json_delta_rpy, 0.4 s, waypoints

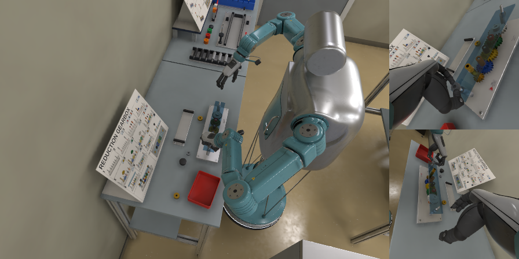R 350 -207 178, 1 0 -100, 65 76 0, 68, tips 15 5 125, 21 88 125, 4 88 126. L 369 141 89, -1 1 -100, -91 42 1, 7, tips 18 -31 107, 18 -61 108, 6 -45 63. Base. Camera 342 798 1180, 9 -56 -82, -97 -23 5

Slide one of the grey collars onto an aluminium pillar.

{"right": {"position": {"x": -0.2, "y": 0.2, "z": 0.3}, "rotation": {"roll": -0.1, "pitch": 0.0, "yaw": -0.1}, "thumb": {"thumb_x": 0.1, "thumb_y": -0.3, "thumb_z": 0.0}, "index": {"index_x": 0.0, "index_y": 0.2, "index_z": 0.0}, "middle": {"middle_x": 0.0, "middle_y": -0.2, "middle_z": 0.0}}, "left": {"position": {"x": 0.1, "y": 0.0, "z": -5.6}, "rotation": {"roll": 0.2, "pitch": -0.3, "yaw": 0.0}, "grip": 0.00, "thumb": {"thumb_x": -0.2, "thumb_y": -3.1, "thumb_z": -1.9}, "index": {"index_x": 1.0, "index_y": 6.2, "index_z": -2.7}, "middle": {"middle_x": 0.0, "middle_y": -0.1, "middle_z": 0.0}}, "base": {"forward": 0.0, "left": -0.1, "turn_left": 0.0}}
